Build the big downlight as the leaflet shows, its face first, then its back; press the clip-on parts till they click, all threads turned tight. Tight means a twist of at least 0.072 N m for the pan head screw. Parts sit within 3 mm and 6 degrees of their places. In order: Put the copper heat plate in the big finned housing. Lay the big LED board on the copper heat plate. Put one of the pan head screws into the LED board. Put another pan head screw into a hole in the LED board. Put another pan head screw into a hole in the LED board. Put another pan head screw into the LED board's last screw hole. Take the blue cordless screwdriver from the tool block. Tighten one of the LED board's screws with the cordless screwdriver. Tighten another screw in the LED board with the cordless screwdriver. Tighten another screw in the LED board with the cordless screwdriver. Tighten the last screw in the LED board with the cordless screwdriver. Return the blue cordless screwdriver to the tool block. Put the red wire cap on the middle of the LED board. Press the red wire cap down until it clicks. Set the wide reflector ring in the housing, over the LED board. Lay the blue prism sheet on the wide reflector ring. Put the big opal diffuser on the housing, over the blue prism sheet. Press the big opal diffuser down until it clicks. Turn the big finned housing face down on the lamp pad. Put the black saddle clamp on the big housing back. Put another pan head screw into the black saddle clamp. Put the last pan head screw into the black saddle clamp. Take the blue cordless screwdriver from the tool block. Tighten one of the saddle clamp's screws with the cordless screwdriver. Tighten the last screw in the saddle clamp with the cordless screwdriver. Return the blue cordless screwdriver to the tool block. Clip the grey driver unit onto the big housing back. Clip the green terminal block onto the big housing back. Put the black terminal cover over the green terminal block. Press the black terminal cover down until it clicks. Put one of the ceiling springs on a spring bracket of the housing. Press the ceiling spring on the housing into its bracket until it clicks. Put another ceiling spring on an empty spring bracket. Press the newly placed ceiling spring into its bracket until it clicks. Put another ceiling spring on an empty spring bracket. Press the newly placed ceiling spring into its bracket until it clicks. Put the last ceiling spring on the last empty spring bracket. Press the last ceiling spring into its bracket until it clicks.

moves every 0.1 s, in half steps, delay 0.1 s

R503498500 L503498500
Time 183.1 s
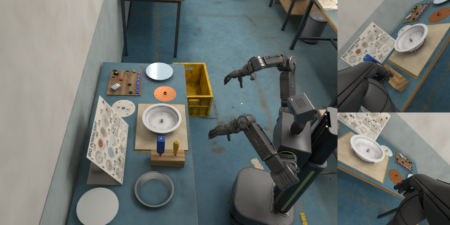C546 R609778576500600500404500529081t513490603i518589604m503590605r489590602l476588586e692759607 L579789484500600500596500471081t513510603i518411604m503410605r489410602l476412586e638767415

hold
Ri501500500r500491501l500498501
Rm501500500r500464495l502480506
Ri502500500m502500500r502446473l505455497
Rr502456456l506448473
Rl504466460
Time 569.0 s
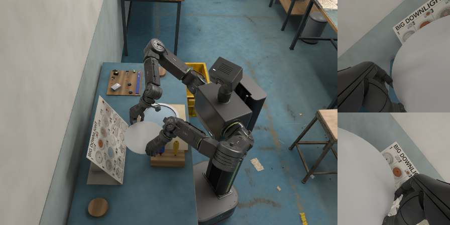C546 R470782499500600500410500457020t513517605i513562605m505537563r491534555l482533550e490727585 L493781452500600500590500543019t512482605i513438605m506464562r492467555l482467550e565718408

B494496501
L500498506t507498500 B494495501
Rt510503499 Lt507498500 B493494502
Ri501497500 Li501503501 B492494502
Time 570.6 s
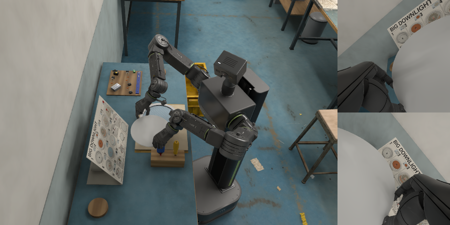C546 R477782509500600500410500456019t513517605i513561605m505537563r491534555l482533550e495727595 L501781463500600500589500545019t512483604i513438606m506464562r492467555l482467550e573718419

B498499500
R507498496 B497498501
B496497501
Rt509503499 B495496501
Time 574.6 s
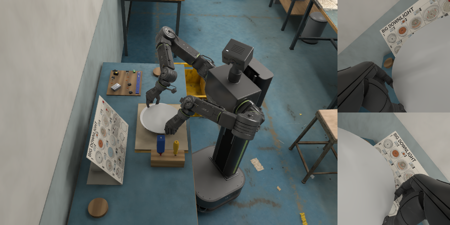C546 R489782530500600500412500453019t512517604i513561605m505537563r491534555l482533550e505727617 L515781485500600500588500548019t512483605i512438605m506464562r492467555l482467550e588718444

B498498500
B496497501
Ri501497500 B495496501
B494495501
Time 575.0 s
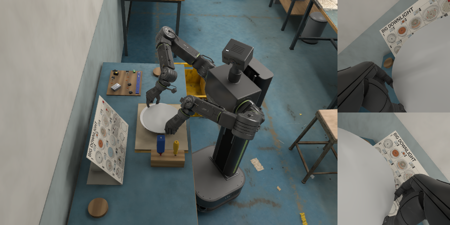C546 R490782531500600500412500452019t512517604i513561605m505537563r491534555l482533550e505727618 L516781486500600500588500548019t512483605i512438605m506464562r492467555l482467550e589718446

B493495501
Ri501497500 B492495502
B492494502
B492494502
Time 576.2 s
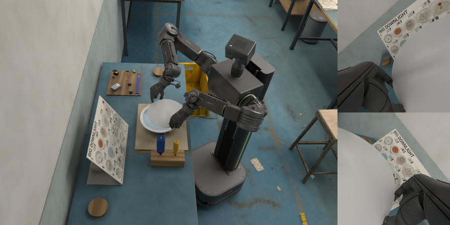C546 R495782540500600500413500451019t512517604i513562605m505537563r491534555l482533550e509727627 L521781495500600500587500549019t512482604i513438605m506464562r492467555l482467550e595718456

B498498501
B497498501
B489492502
B478484504
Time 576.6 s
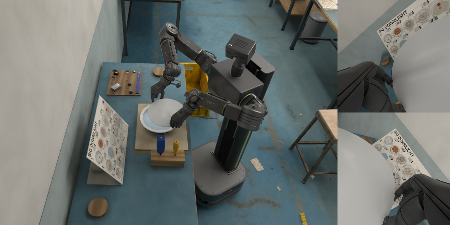C546 R495782541500600500413500451019t512517604i513562605m505537563r491534555l482533550e510727629 L522781496500600500587500550019t512483604i513439605m506464562r492467555l482467550e597718458

B472479506
Rt507502500 Li501502500 B475480506
B485488503
hold
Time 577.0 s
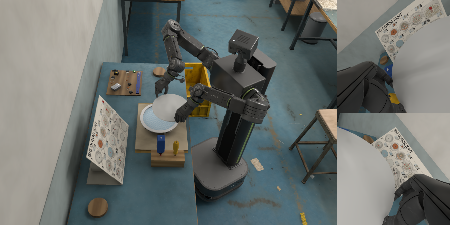C546 R502781553499600499414499450020t512517604i513562605m505537563r491534555l482533550e514727639 L530780509500600499586501551019t512483604i512438605m506464562r492467555l482467550e603718470

hold
Rt508503500 Lt508497501
Li502502501
hold
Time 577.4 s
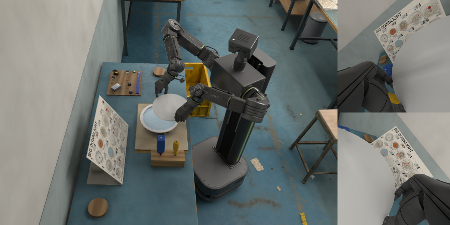C546 R501782550500600501414500450020t512517605i512562605m505537563r491534555l482533550e514727639 L528782506500600500586499551019t512483605i512438605m506464562r492467555l482467550e603718469

hold
Lt508498499
hold
hold
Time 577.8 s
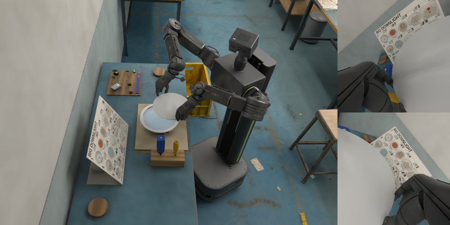C546 R501782552500600500414500450020t512517605i512562605m505537563r491534555l482533550e514727639 L529781508500600500586500551020t512483605i513438606m506464562r492467555l482467550e603718469

hold
hold
hold
Li501502499
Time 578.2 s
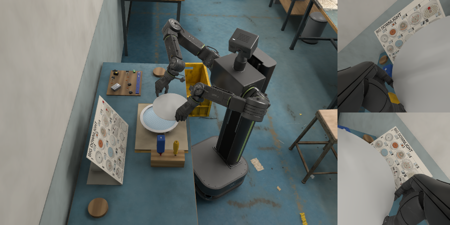C546 R501782552500600500414500450020t512517605i512562605m505537563r491534555l482533550e514727639 L529781508500600500586500551020t512483605i513438606m506464562r492467555l482467550e603718469

Ri502498500
R503508500 L496508510i501503499
R499518507 L493518516
R492536517 L486536525
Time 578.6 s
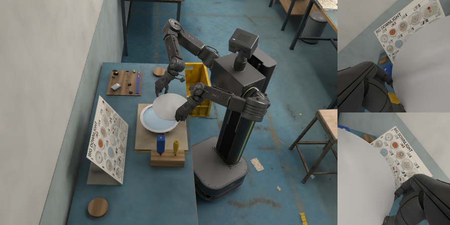C546 R501783553500600500414500450020t512517605i513562605m505537563r491534555l482533550e513728640 L528782508500600500586500551019t512483604i513439605m506464562r492467555l482467550e602719470

R486552525 L480550534
R480564531 L476564538
R479570533 L475570542
R479572535i501497499e494542528 L473574544e432528531
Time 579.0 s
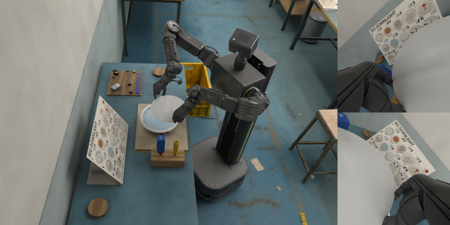C546 R497793558500600500414500450019t512517605i513562606m505537563r491534555l482533550e512734644 L524792513500600500586500551019t512483604i513439605m506464562r492467555l482467550e593722472

R479574535t507502499 L473574544e431530535
R479574535e494556528 L473574544
R479574535i501497500e494564531 L473574544
R479574535e497570534 L472574545
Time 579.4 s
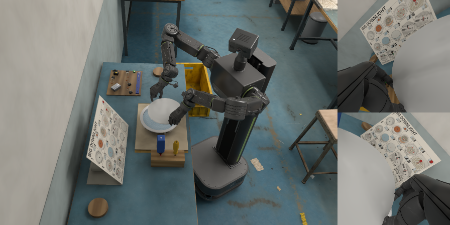C546 R493805564500600500414500450019t512517604i513561605m505537563r491534555l482533550e511743650 L520805520500600499586500551019t512483604i513439605m506464562r492467555l482467550e582727478

R479574535e501564530 L472574545
R480570534 L475568542i501502500
R483564531t507502500 L477562540
R489550523 L483550531
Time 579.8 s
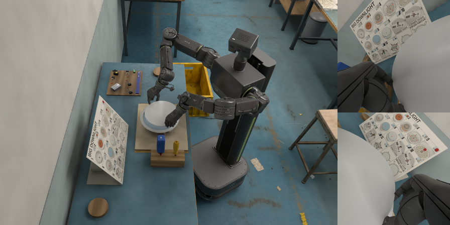C546 R488818570500600500414500450019t512517604i513561605m505537563r491534555l482533550e512753656 L515817526501600499586500551019t512483604i513439605m506464562r492467555l482467550e573735484

R493536516 L487538524t507497499
R499520507 L493520516
R501508501 L497510511
Ri500498500
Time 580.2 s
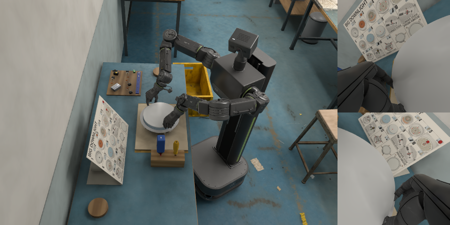C546 R486823573500600500414500450019t512517604i513561605m505537563r491534555l482533550e513755657 L514822529500600499586500551019t512483604i513439605m506464562r492467555l482467550e570739486

hold
Lt507497500i501501500
Ri501498500
R506498494t507503501
R504502493 L499500504
R504504493 L497504503t507498500
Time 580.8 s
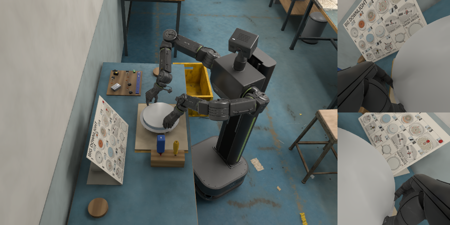C546 R486823573500600500414500450020t512517605i512562605m505537563r491534555l482533550e513755657 L513823529500600500586500551019t512482604i513438605m506464562r492467555l482467550e570739486

R503506494 L497506503
R504506496 L500506503
R506504494 L501506504
R507502496t507502499 L501504504t507498501i501502500
